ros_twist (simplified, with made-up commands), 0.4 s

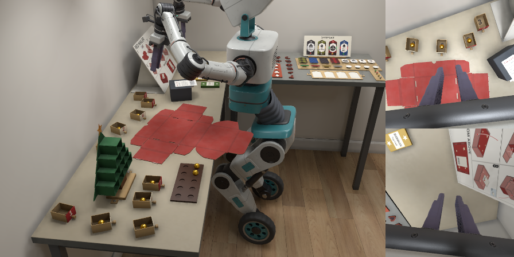R 526 -305 1016, 7 -27 -96, 98 -16 12, 26. L 425 300 1059, 26 -1 -97, 0 -100 1, 28. Base. Camera -248 1725 1649, 29 -81 -50, -95 -32 -3

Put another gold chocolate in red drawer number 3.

right_twist: {linear: {x: 0.000, y: 0.000, z: 0.000}, angular: {x: 0.00, y: 0.00, z: 0.00}}
right_gripper: {position: 0.026}
left_twist: {linear: {x: -0.008, y: 0.047, z: -0.034}, angular: {x: -0.06, y: 0.06, z: 0.21}}
left_gripper: {position: 0.031}
cmd_vel: {linear: {x: 0.000, y: 0.000}, angular: {z: 0.000}}
